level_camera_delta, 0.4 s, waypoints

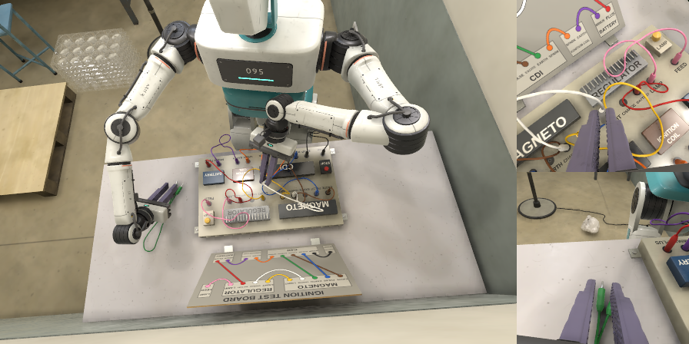R -408 970 328, 16 64 75, 98 0 -21, 21. L -50 862 308, -21 86 -47, -90 3 44, 9. Base. Camera 1017, -8 93 36, 100 9 0

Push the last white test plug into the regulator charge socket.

R500500500 L447530482480500513491 B500500500
